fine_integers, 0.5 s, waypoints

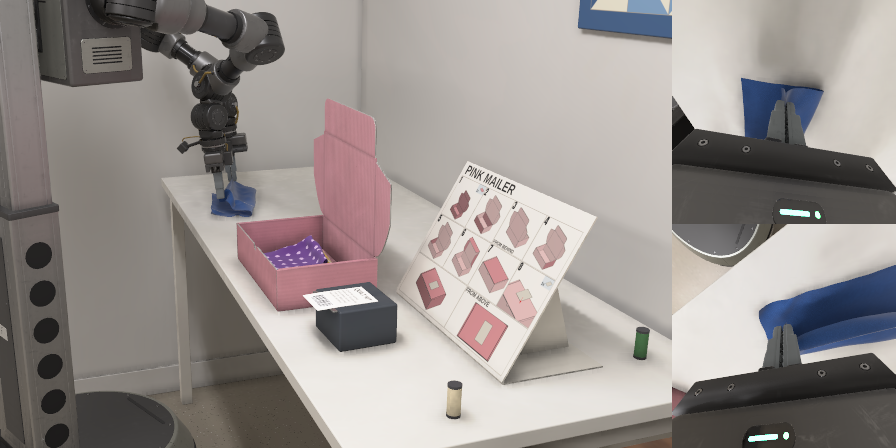R 418 -50 835, 8 -8 -99, 64 77 -1, 2. L 554 81 835, 8 -8 -99, 76 -64 12, 2. Base. Camera -855 -1849 1412, 66 70 -29, 73 -69 1
41841,-4988,83459,10404,28559,-694,164,55408,8137,83507,27448,12827,618,168,0,0,0

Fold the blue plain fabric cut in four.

40590,-3978,81317,9800,28428,-890,212,53908,9427,81316,26994,13152,758,0,1,0,-1
